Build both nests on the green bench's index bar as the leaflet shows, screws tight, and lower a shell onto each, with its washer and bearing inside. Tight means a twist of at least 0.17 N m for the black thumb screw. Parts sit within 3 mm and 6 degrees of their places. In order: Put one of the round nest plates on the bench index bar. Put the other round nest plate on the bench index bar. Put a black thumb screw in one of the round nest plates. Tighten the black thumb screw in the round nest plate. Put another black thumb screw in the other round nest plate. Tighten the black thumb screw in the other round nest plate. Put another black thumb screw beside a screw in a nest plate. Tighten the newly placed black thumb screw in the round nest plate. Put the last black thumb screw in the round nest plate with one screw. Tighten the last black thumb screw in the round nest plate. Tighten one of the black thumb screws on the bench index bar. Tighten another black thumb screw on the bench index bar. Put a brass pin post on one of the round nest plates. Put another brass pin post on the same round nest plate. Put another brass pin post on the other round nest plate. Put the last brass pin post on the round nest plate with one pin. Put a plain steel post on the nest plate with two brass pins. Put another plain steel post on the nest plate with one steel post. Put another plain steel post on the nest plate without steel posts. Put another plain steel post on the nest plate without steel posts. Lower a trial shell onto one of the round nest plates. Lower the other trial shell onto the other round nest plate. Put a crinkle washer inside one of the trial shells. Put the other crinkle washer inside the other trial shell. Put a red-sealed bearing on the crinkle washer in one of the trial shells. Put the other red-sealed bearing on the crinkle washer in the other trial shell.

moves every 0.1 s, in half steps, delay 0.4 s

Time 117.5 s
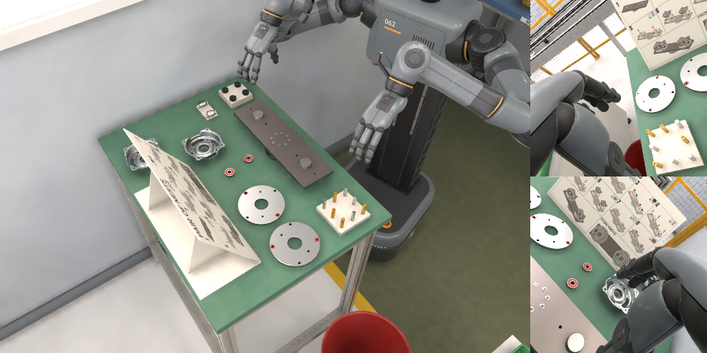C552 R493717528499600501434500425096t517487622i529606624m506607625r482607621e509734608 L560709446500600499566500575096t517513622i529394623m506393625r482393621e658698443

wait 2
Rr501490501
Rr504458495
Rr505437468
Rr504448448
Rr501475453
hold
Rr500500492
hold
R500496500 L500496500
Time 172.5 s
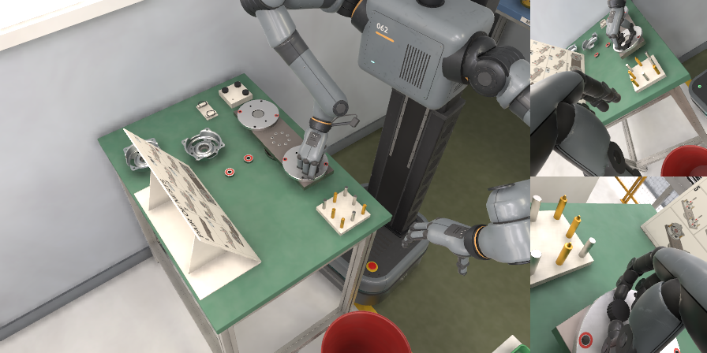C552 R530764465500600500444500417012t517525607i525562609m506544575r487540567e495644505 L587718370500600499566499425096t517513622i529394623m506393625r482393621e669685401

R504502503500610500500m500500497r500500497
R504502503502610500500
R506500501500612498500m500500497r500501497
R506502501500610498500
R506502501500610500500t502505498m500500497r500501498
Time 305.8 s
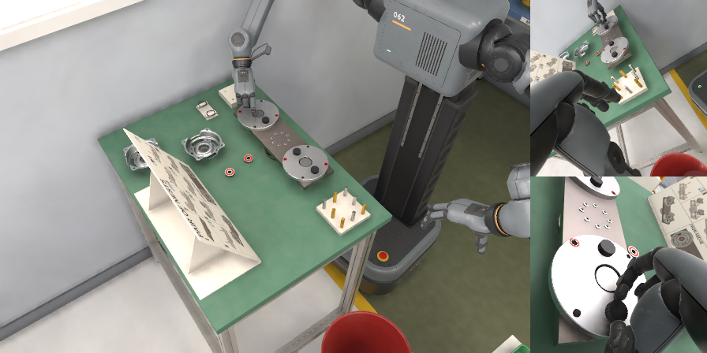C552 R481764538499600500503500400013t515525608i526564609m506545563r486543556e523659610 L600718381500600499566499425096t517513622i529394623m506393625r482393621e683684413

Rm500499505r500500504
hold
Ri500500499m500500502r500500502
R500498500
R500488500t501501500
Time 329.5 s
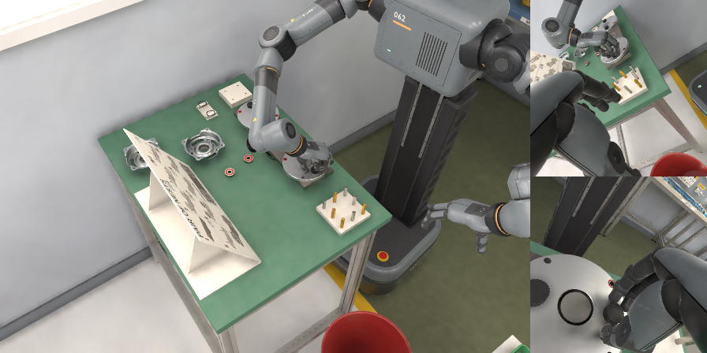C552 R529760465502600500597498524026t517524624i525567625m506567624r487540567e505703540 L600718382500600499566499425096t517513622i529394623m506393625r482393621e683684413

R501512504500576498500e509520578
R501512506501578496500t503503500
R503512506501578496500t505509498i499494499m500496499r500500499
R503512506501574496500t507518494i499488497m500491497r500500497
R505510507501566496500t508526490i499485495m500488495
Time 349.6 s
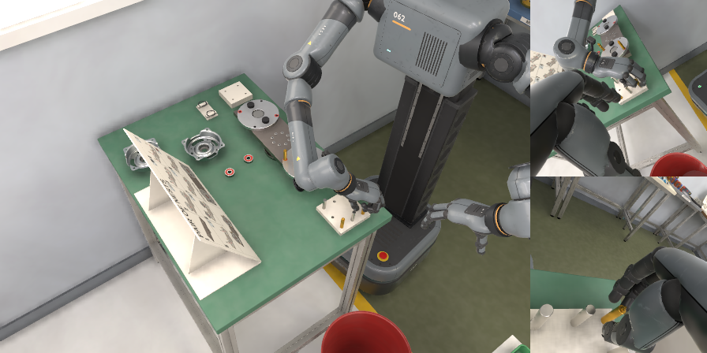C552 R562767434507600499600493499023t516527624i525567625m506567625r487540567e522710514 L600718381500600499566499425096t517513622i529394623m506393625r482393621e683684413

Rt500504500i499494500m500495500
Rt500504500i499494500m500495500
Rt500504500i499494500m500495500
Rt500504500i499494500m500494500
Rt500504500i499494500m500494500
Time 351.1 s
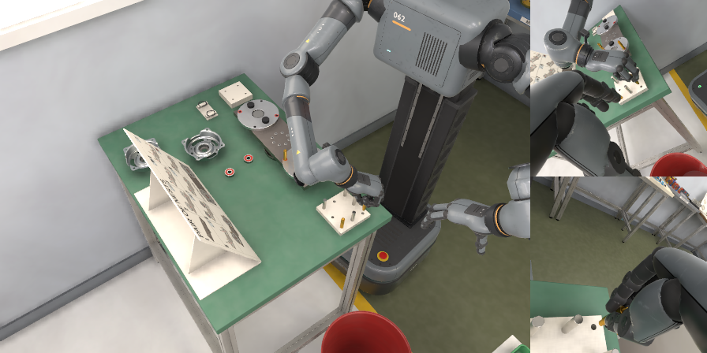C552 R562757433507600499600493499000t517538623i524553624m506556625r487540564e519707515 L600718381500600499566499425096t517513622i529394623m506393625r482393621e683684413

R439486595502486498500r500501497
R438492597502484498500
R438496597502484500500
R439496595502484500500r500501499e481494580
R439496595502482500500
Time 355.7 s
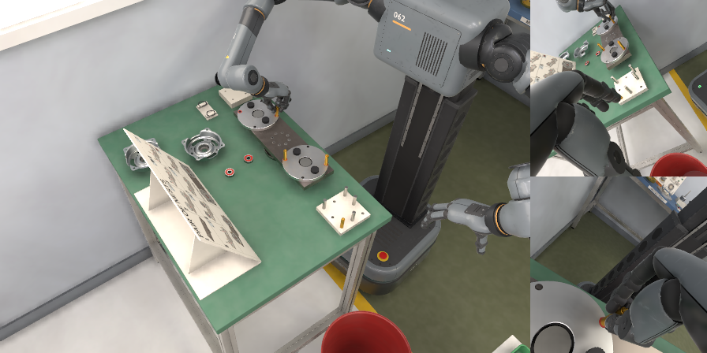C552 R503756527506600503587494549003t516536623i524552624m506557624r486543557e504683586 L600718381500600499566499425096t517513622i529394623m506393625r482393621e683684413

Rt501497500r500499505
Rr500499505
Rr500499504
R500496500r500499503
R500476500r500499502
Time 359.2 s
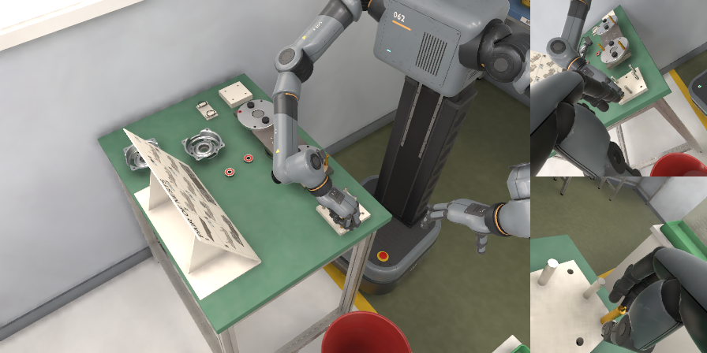C552 R546767423505600495586493449023t517527623i525567625m506566624r487540567e516707519 L600718382500600499566499425096t517513622i529394623m506393625r482393621e683684413

Rt500504500i499494500m500496500
Rt500503500i499494499m500496500
Rt500503500i499494499m500496500
Rt500503500i499495500m500496500
Rt500503500m500496500
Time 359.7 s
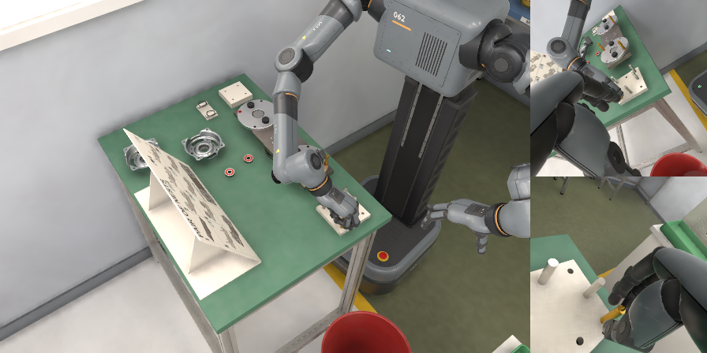C552 R546767423505600495586493449016t517530623i525563625m506563624r487540567e516707519 L600718381500600499566499425096t517513622i529394623m506393625r482393621e683684413

Rt500504500i500496500m500496500
R500498500t500504500i500496500m500495500
R500480500t499500500i500499500m500499500
R500460500t500504499i500498499m500499499r500500499
R500436500t501508497i500496498m500498498r500500497
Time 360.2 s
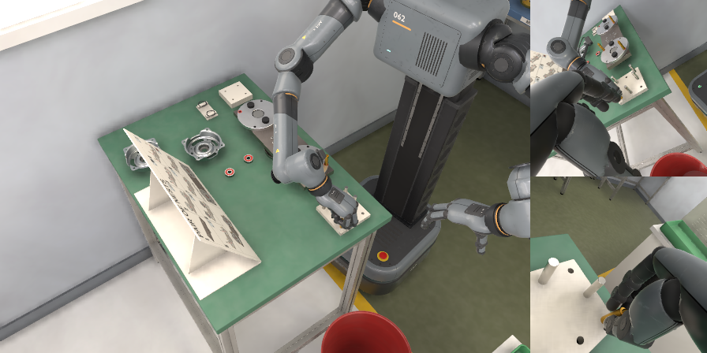C552 R546767423505600495586493449005t517535623i524555625m506557624r487540567e516707519 L600718381500600499566499425096t517513622i529394623m506393625r482393621e683684413

R497422506t501511497i500495498m500496498
R487414522t501510497r500500497
R471418547i500495498m500494497r500500497
R452440568r500500497e462486568
R442464587r500500497
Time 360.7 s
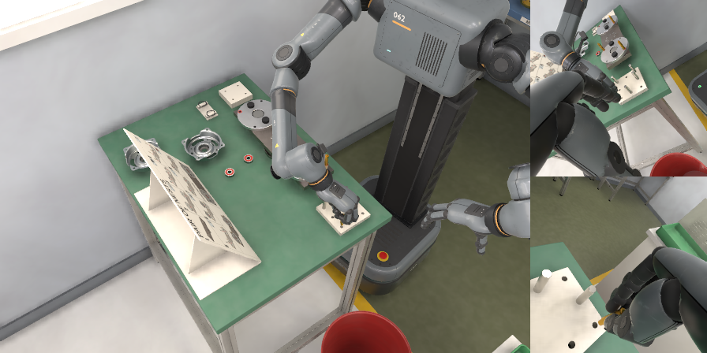C552 R546759423505600495586493449002t517536624i524553625m506556624r487540566e514704520 L600718381500600499566499425096t517513622i529394623m506393625r482393621e683684413

R437482594r500500497
R436488596
R437492594t501509497i500496499m500494498r500501498
R437490592
R437490594
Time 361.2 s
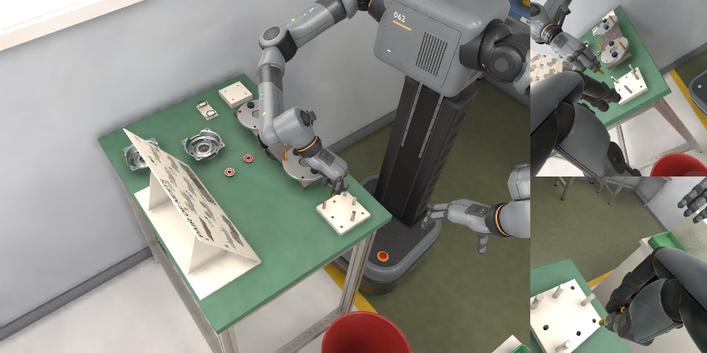C552 R537741436505600494586493449000t517537623i524552624m506555624r487540561e504698534 L600718381500600500566500425096t517513622i529394623m506393625r482393621e683684413

R436492596r500501499
R434492596
R437490594
R437490594m500494497r500501499
R437492594
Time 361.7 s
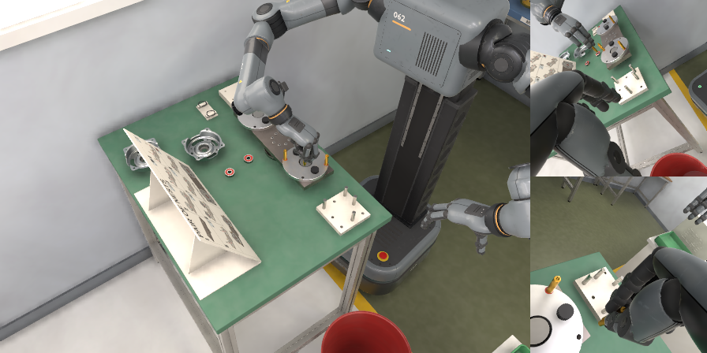C552 R520738462505600495586493449000t517537623i524552624m506555625r487541558e500695559 L600718381500600500566500425096t517513622i529394623m506393625r482393621e683684413

R435492594
R437490594
R437490594
R437490592
R437490592
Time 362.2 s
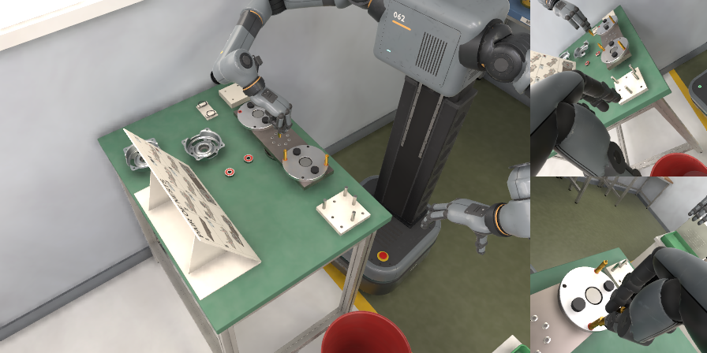C552 R502735488505600495586493449000t517537623i524552624m506555625r486543557e503687581 L600718381500600499566500425096t517513622i529394623m506393625r482393621e683684413

R437492592
R437502592
R439516589
R457552565
R474582539502498500500
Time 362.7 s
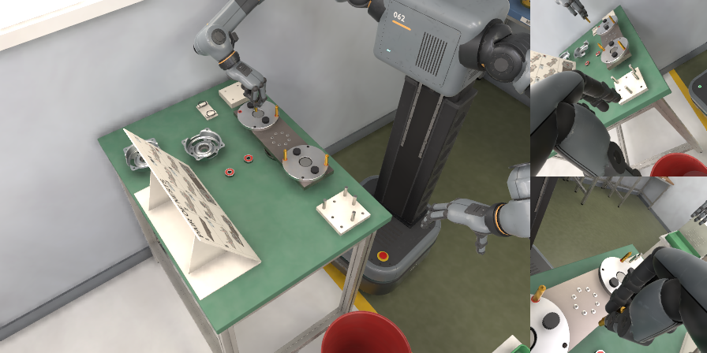C552 R485732513505600495586493449000t517537623i524552624m506555625r486543557e508677594 L600718381500600499566500425096t517513622i529394623m506393625r482393621e683684413

R490586517
R497566504
R500536498
R502512498
hold
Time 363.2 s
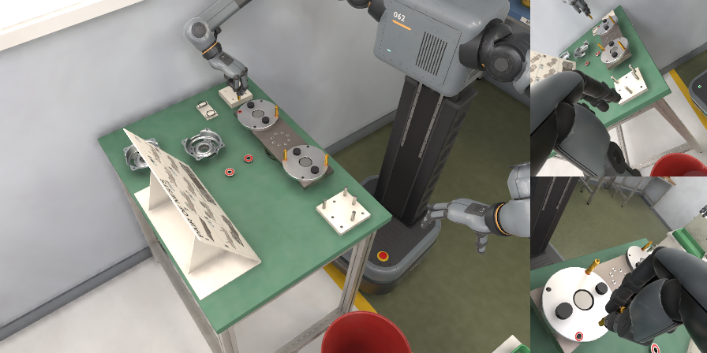C552 R472742533505600495586493449000t517537623i524552624m506555625r486543557e510677597 L600718382500600499566499425096t517513622i529394623m506393625r482393621e683684413

hold
R500510500
R502520500
R502524500
R502522500
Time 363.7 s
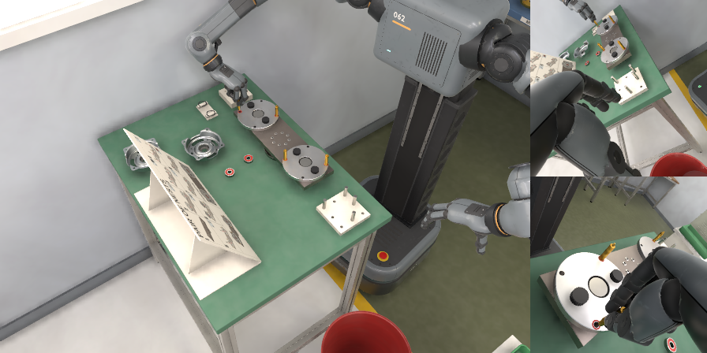C552 R472751533505600496586494450000t517537623i524552624m506555625r486543557e509682596 L600718381500600499566499425096t517513622i529394623m506393625r482393621e683684413

R502514500
Rt499509497i500497499
hold
hold
Rt500504498i500498499m500497498
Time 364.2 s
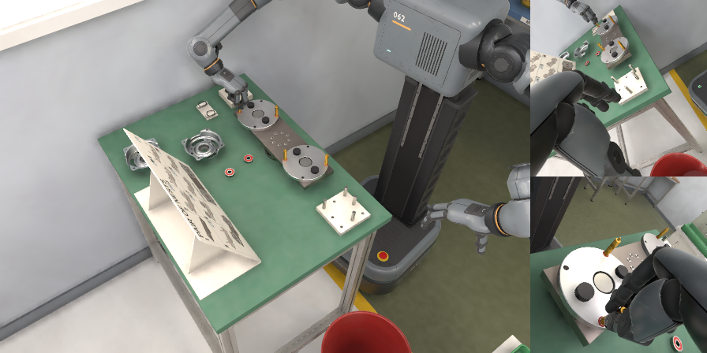C552 R472756533505600496586494450000t517537623i524552624m506555625r486543557e509684595 L600718381500600499566499425096t517513622i529394623m506393625r482393621e683684413

Rt501500500i500499500m500499500
Rt500499500i500501500m500501500
Rt500499500i500502500m500502500
Rt500498500i500503500m500503500
Rt500497500i500504500m500503500
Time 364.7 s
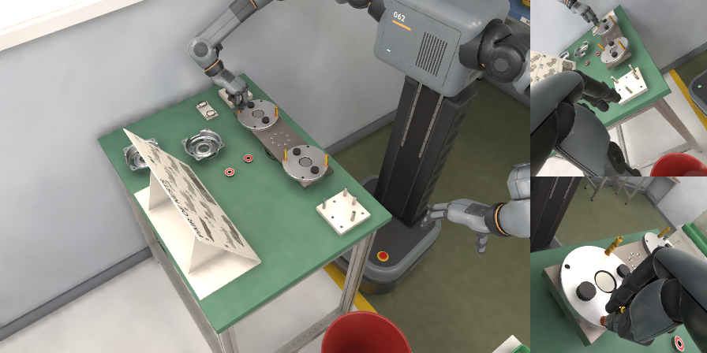C552 R472756533505600496586494450000t517537623i524552624m506555624r486543557e509684595 L600718381500600499566499425096t517513622i529394623m506393625r482393621e683684413

Rt500492500i501508499m500509500r500499504
Rt500492500i501513500r500499505
R500500500t500495500i501510500r500499505
Rr500499505
Rr500499505
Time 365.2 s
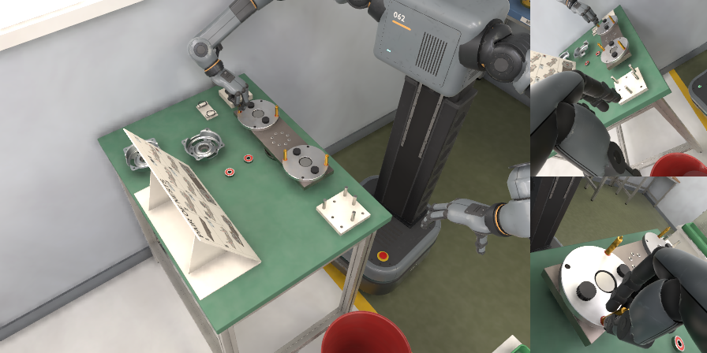C552 R472756533505600496586494450006t517534623i524555624m506559625r486543557e509684595 L600718381500600499566499425096t517513622i529394623m506393625r482393621e683684413

Rr500499504
hold
hold
R500488500
R500466500
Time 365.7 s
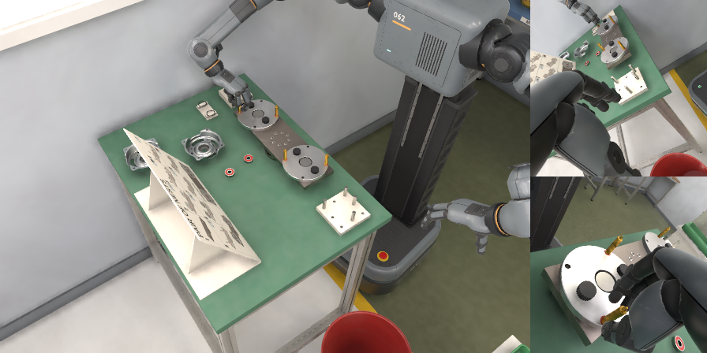C552 R472756533505600496586494450023t517527623i525566624m506567625r487541564e509684595 L600718381500600499566499425096t517513622i529394623m506393625r482393621e683684413

R508444487
R525430463
R543442437
R556470419
R561494409
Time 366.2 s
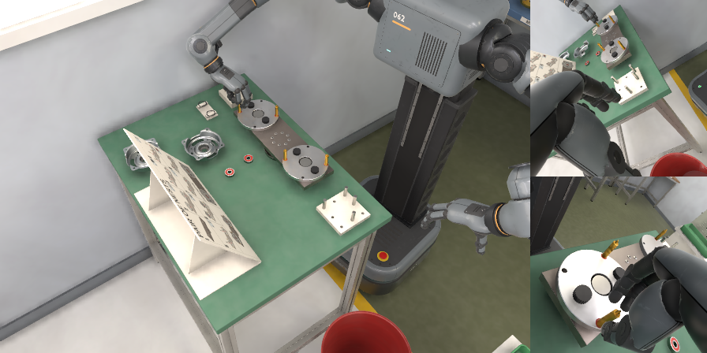C552 R472752533505600496586494450023t517527623i525566624m506567625r487540566e510683596 L600718381500600499566499425096t517513622i529394623m506393625r482393621e683684413

R561506405
R561508405
R563508408
R565508408
R563508408
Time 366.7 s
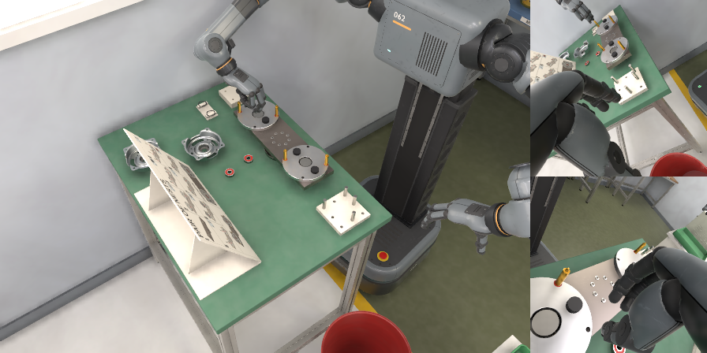C552 R485742513505600496586494450023t517527623i525566624m506567625r487540566e508680594 L600718381500600499566499425096t517513622i529394623m506393625r482393621e683684413

R561508405
R563508406e489538434
R563508408e493538430
R563508408
R561506405
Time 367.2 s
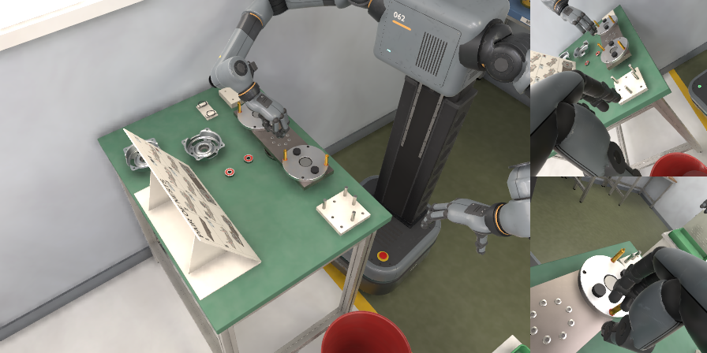C552 R502745488505600496586494450023t517527623i525566624m506567625r487540566e503689582 L600718381500600499566499425096t517513622i529394623m506393625r482393621e683684413

R563506406
R561510407
R563516410
R556534419
R543560433498502500500
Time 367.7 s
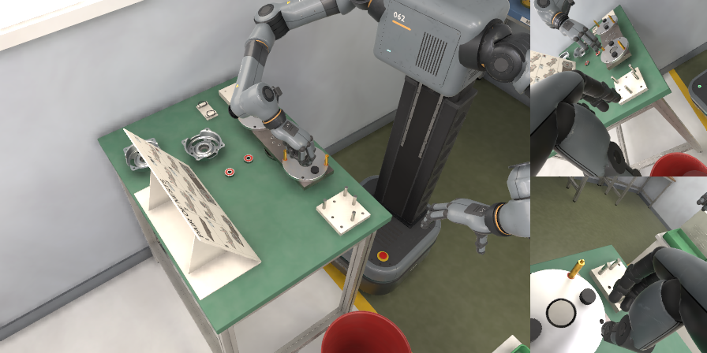C552 R519747462505600496586494450023t517527623i525566624m506567625r487540566e501698561 L600718381500600499566499425096t517513622i529394623m506393625r482393621e683684413

R528572457
R512568484
R500554500
R497536504
R498518502
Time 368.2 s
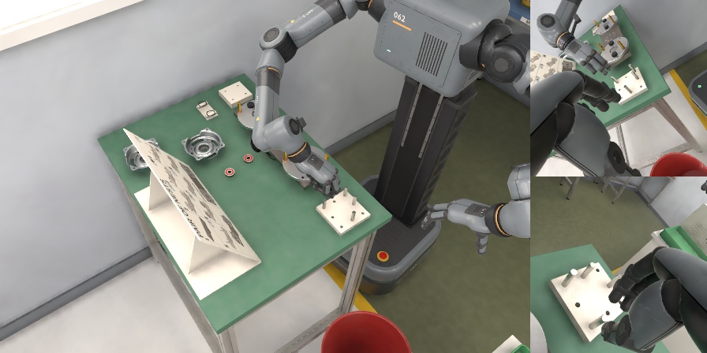C552 R534757440505600496586493449023t517527623i525566624m506567625r487540566e506704539 L600718381500600499566499425096t517513622i529394623m506393625r482393621e683684413

R500508500
hold
hold
hold
Rt500504500i500497500m500495500
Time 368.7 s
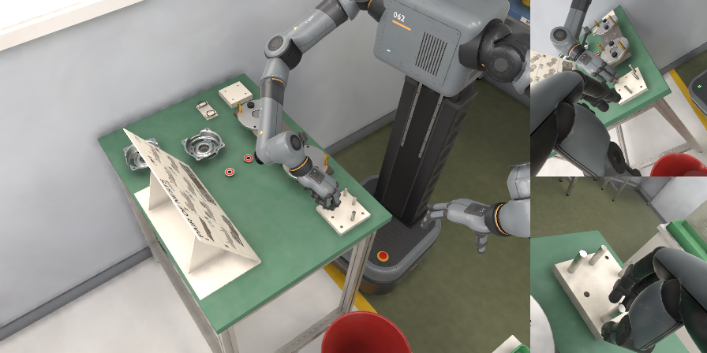C552 R534767439505600495586493449023t517527623i525566624m506567625r487540566e509709536 L600718382500600499566499425096t517513622i529394623m506393625r482393621e683684413

hold
Ri500497500m500495500
Rt500503501i500497501m500495500
R500500502t500503500i500497500m500495500
Rt500504500i500496500m500495500
Rt500505500i499494500m500494500
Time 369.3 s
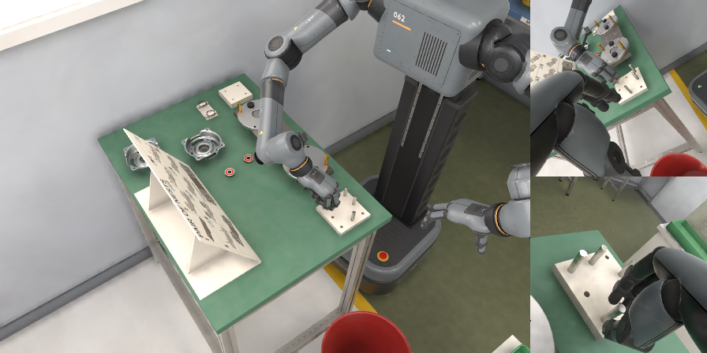C552 R535767439505600495586493449016t517530623i525564624m506562625r487540566e509709536 L600718381500600499566499425096t517513622i529394623m506393625r482393621e683684413

Rm500494500
Rt500504500i500495500
R500496500t500502499i500498499m500499499
R500482500t500506498i500497499m500498499r500500499
R497462506t501510496i500496498m500497497r500500497
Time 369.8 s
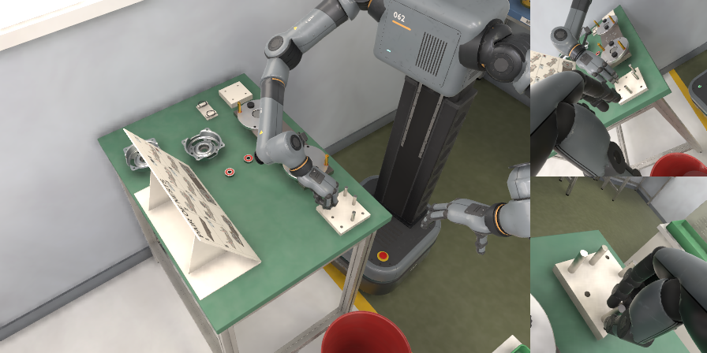C552 R535768440505600495586493449005t517535624i525558625m506555625r487540566e509709536 L600718381500600499566499425096t517513622i529394623m506393625r482393621e683684413

R480442528
R462432555t501507498i500495498m500497498r500500497
R448434574r500500497
R443446579t501507498i499494498m500497499
R453476564t501509497i499493498r500500497
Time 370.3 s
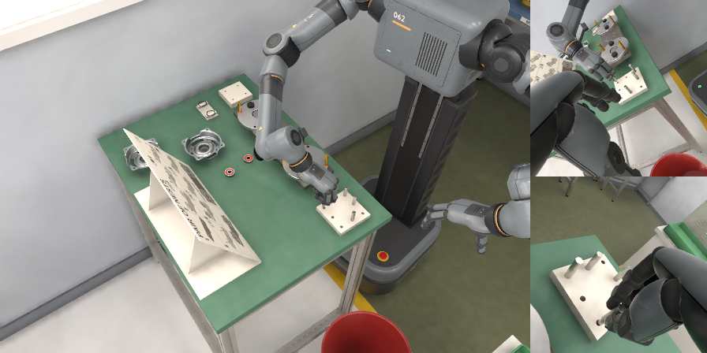C552 R534762441505600495586493449001t517538623i524557625m506553624r487540564e508707537 L600718381500600499566499425096t517513622i529394623m506393625r482393621e683684413

R470504544502498500500m500496499r500500497
R485512522
Rt501506498i500495498m500498499r500501498
hold
Rr500501499
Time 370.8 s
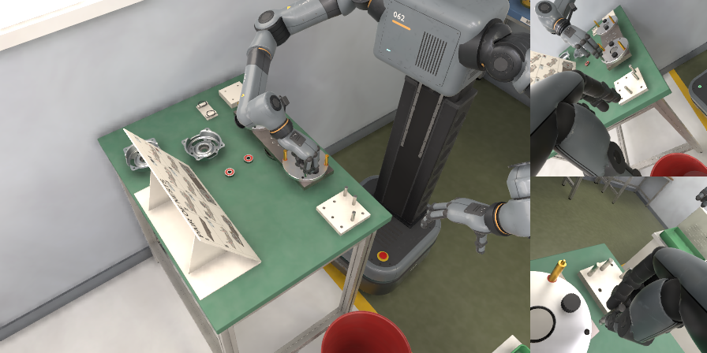C552 R521750458505600495586493449000t517538623i524557625m506552624r487540560e502700554 L600718382500600499566499425096t517513622i529394623m506393625r482393621e683684413

R500502500r500501499
R500510500
R502520500
R502526500
R500524500
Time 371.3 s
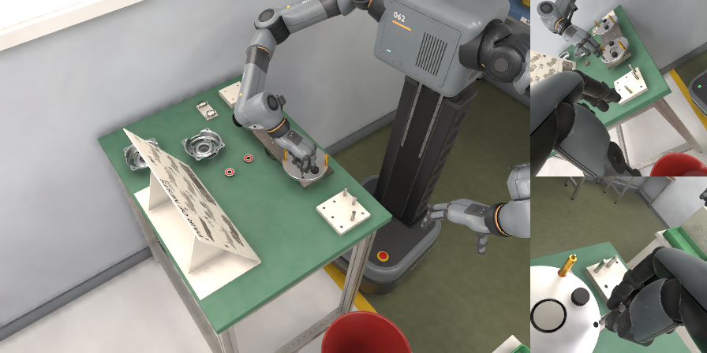C552 R520751460505600495586494449000t517537623i524557625m506552624r487541558e502700557 L600718381500600499566499425096t517513622i529394623m506393625r482393621e683684413

R500514500
R500504500
hold
hold
Rt500503499i500498499m500499500
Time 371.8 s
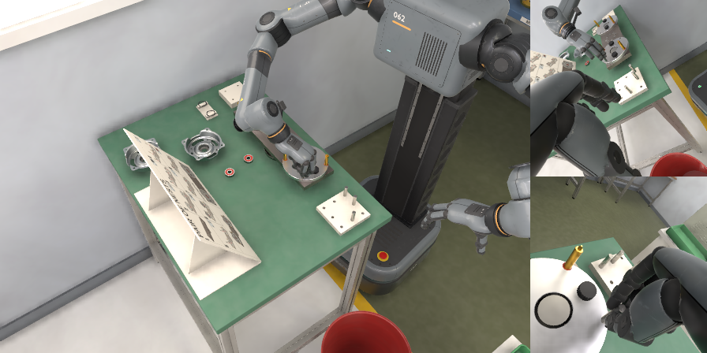C552 R520756460505600496586494449000t517537623i524557625m506552624r487542557e503701556 L600718381500600499566499425096t517513622i529394623m506393625r482393621e683684413

Rt500499500i500499500m500499500
Ri500501500m500501500
Rt500499500i500502500m500502500
Rt500498500i500503500m500503500
Rt500497500i500503500m500504500
Rt500491500i501508500m500513500r500499504
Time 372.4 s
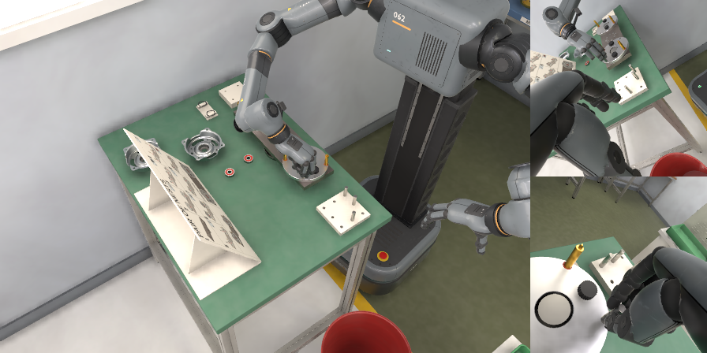C552 R520756460505600496586494449002t517536623i524557625m506552624r487542557e503702556 L600718381500600499566499425096t517513622i529394623m506393625r482393621e683684413

Rt500493500i501506500r500498506
Rr500498506
Rr500499505
Rr500500504
hold
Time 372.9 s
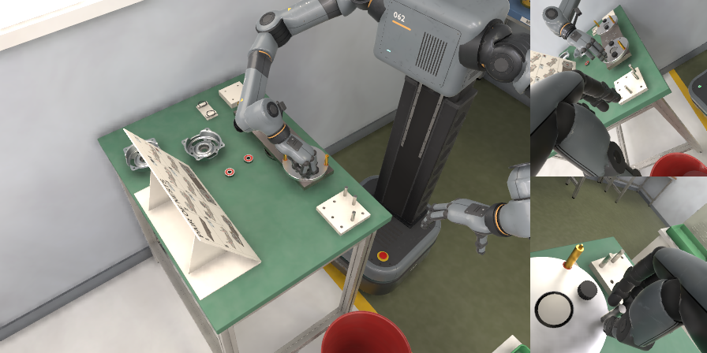C552 R520756460505600496586494449015t517530623i525564625m506561624r487541559e503702556 L600718381500600499566499425096t517513622i529394623m506393625r482393621e683684413

hold
Rr500500501
R500488500
R500466500
R515454496500494500500
R542458488500482500500
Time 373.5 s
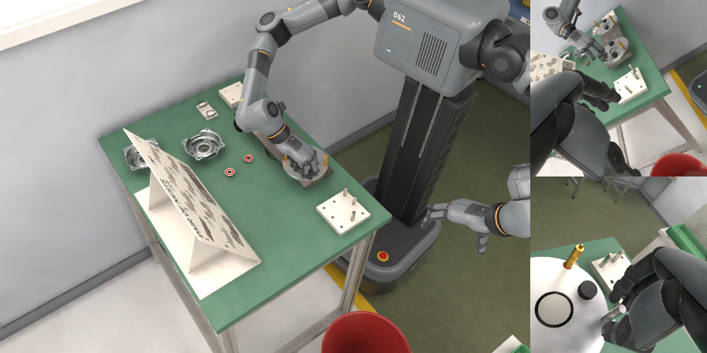C552 R520756460505600496586494449023t517527623i525566625m506567624r487540566e503702556 L600718381500600499566499425096t517513622i529394623m506393625r482393621e683684413

R565482481500472500500
R574512476500464500500
R578534474500460500500
R580542475500458500500
R576546478500462500500
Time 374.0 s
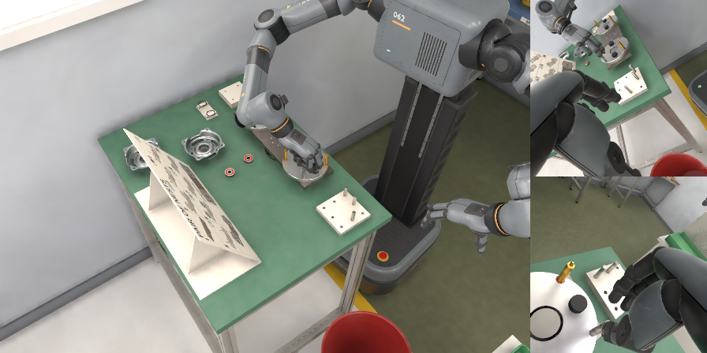C552 R524748459505600496589494455023t517527623i525566625m506567624r487540567e501699554 L600718382500600499566499425096t517513622i529394623m506393625r482393621e683684413

R567550481500468500500
R548552486500478500500
R523552495500490500500
R504542501
hold
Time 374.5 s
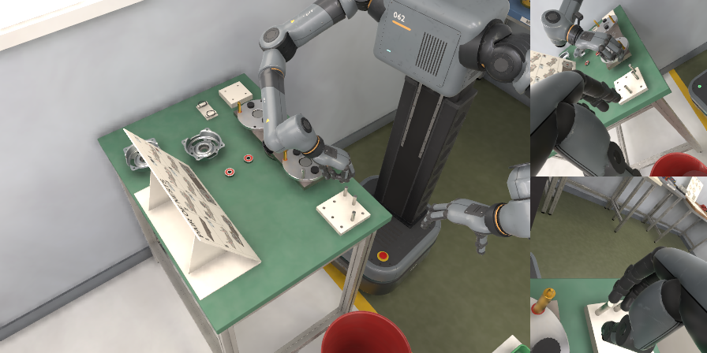C552 R545757452506600498599494489023t517527623i525566625m506567624r487540567e506704537 L600718381500600499566499425096t517513622i529394623m506393625r482393621e683684413

hold
hold
R502500500
hold
R500500500t500502500i500497500m500498500
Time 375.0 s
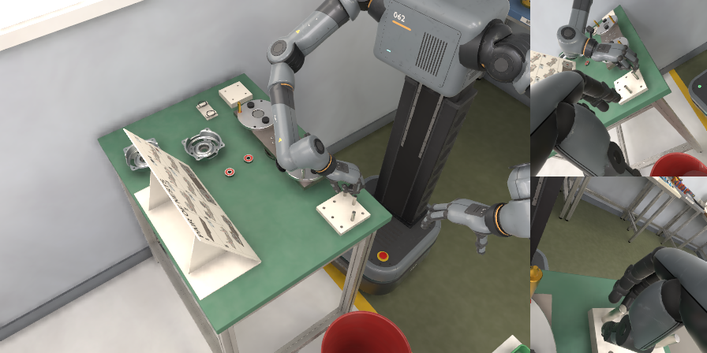C552 R551768450506600499600494499023t517527623i525566625m506567624r487540567e511708531 L600718381500600499566499425096t517513622i529394623m506393625r482393621e683684413

Rt500504500i500495500m500495500
Ri499495500
Rt500503500i499494500m500495500
Rt500503500i499494500m500495500
Rt500503500i499494500m500495500
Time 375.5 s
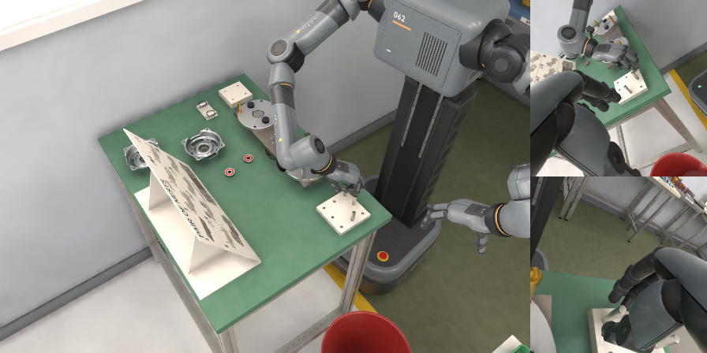C552 R551768450506600499600494499022t517528623i525566625m506566624r487540567e511708531 L600718381500600499566499425096t517513622i529394623m506393625r482393621e683684413

R500500500t500503500i499494499m500495500
Rt500503500i499494499m500495500
Rt500504500i500496500m500495500
Rt499500500i500501500m500499500
R500496500t500504499i500499499m500499499r500500499
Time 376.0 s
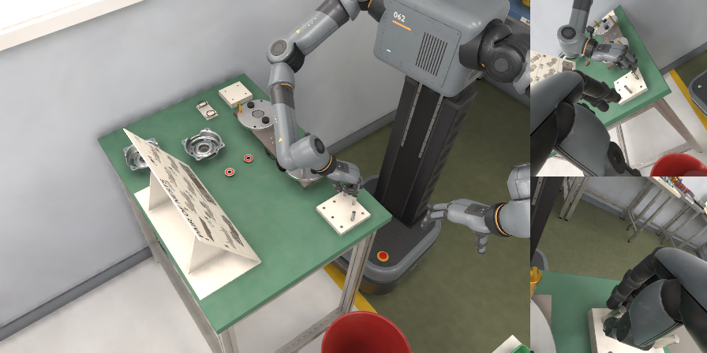C552 R551768450506600499600494499008t517533623i524557625m506559624r487540567e511708531 L600718381500600499566499425096t517513622i529394623m506393625r482393621e683684413

R500482500t501508497i500497498m500497498r500500497e499500504
R500460500t501507498m500497498
R500438502i500496499m500496498r500500497
R497422504500502500500r500500497
R490416517500516498500r500500497
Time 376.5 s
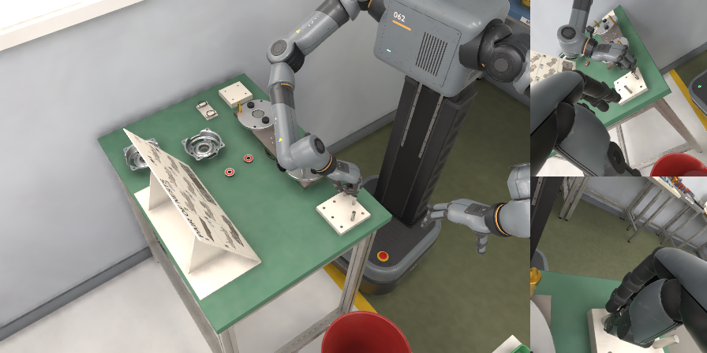C552 R551767450506600499600494499004t517534624i524553625m506555625r487540567e511708531 L600718381500600499566499425096t517513622i529394623m506393625r482393621e683684413

R479418533500532498500t500506498r500500497
R466430556500546500500t501508498m500496498r500500497
R456446573500554500500i500496499m500495498
R450458582500558498500t501509498r500501498
R450466584500562498500i500495498r500501498
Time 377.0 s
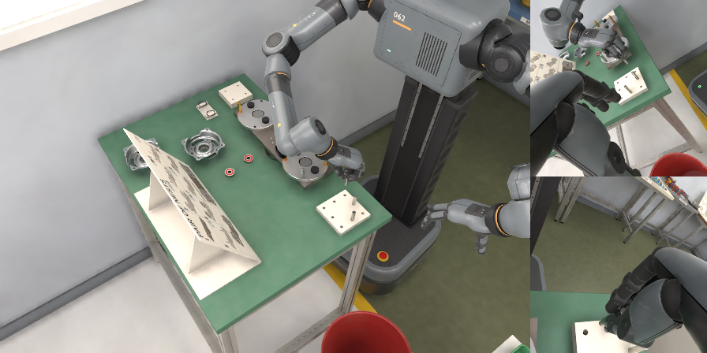C552 R551750451506600498600493494001t517536623i524552624m506555624r487540562e506703534 L600718381500600500566500425096t517513622i529394623m506393625r482393621e683684413

R450472586502562498500t500509497m500494497
R452476584502558498500
R452494582500554500500r500501499
R455518577500546500500
R469554550502530500500
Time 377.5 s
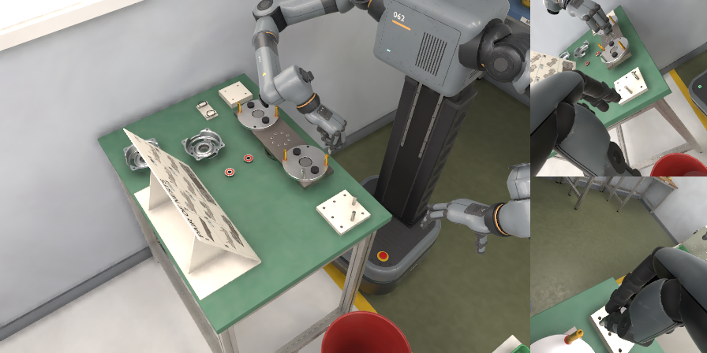C552 R539736470505600494584493446000t517537623i524551624m506555625r487541558e501694568 L600718382500600499566500425096t517513622i529394623m506393625r482393621e683684413

R485580520502518500500
R495578503
R498560500
R500532500
hold
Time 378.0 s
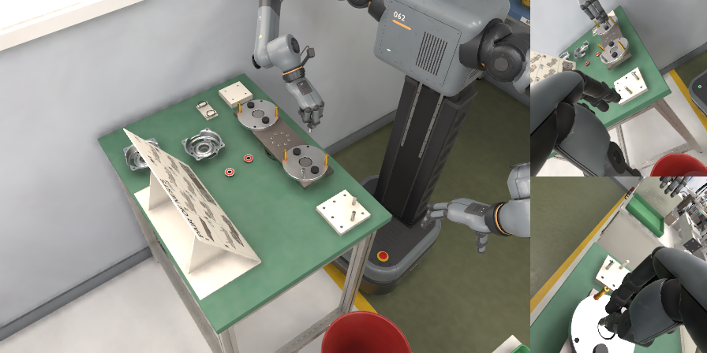C552 R527738490502600493552493415000t517537623i524551624m506555624r487542557e510677598 L600718382500600499566499425096t517513622i529394623m506393625r482393621e683684413

hold
hold
R500510500
R502522500
R502526500
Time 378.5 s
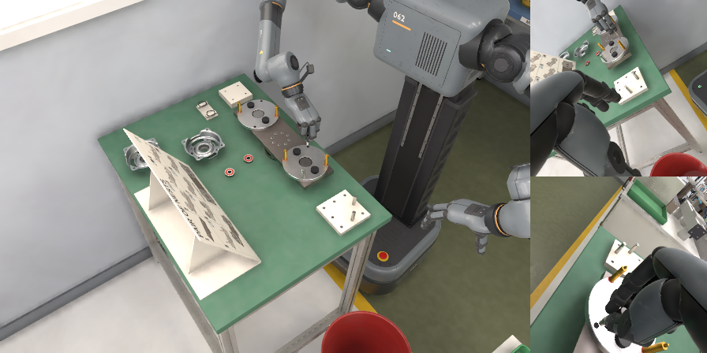C552 R527751491502600493549493413000t517537623i524551624m506555624r487542557e511683597 L600718381500600499566499425096t517513622i529394623m506393625r482393621e683684413

R500522500
R500512500
hold
hold
R500500500
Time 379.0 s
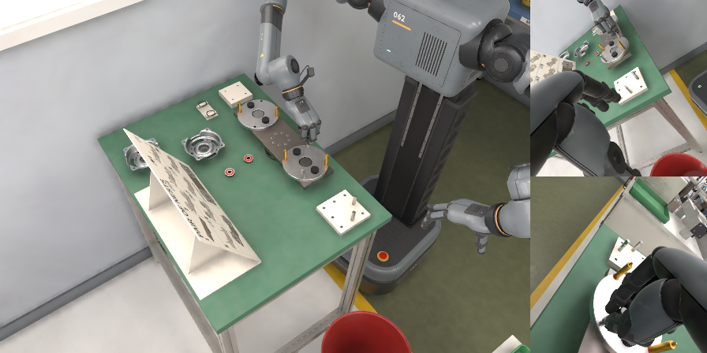C552 R527755491502600494549493413000t517537623i524551624m506555624r487542557e511685597 L600718381500600499566499425096t517513622i529394623m506393625r482393621e683684413

Rt500507498i500497499m500495498r500501500
Rt500502500i500499500m500498500r500501500
Rt500499500i500501500m500501500r500499500
Rt500499500i500501500m500501500r500499500
Rt500498500i500502500m500502500
Rt500498500i500503500m500502500
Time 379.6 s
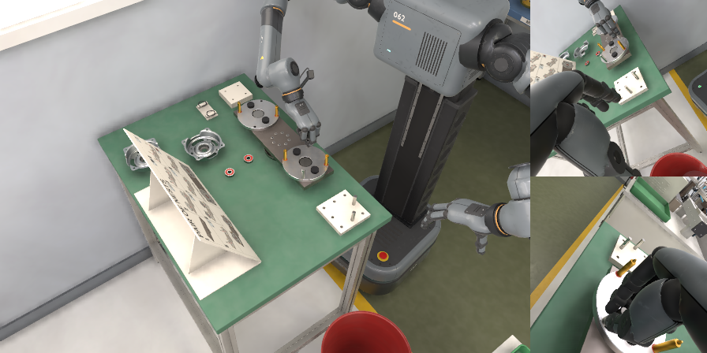C552 R527756491502600494549493413000t517537623i524551624m506555625r486543556e511686597 L600718381500600499566499425096t517513622i529394623m506393625r482393621e683684413

Rt500494500i501510501m500507499r500500502
Rt500491500i501514500m500511499r500499505
Rt500494500m500509500r500500506
Rm500504500r500499506
Ri500502500r500499505
